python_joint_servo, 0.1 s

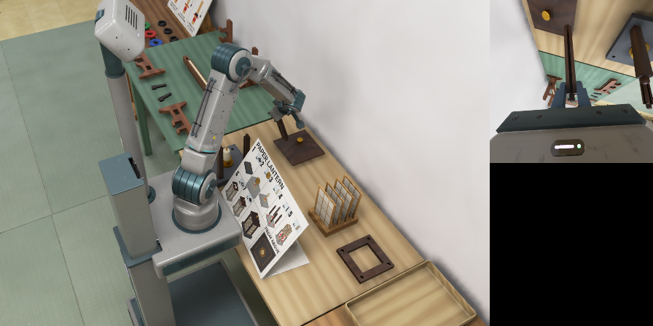R joints -37 31 -24 113 77 47 30, 527 280 274, 12 62 -78, -94 -19 -30, 19. Torso joints 596. Base. Camera -248 -878 1498, 32 59 -74, 89 -46 2
arm.servo_j([-0.650, 0.546, -0.420, 1.978, 1.351, 0.814, 0.524])
arm.gripper.move(0.019)
torso.move(0.596)
base.move(0.000, 0.000, 0.000)

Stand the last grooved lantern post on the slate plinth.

arm.servo_j([-0.698, 0.537, -0.359, 2.050, 1.440, 0.779, 0.574])
arm.gripper.move(0.001)
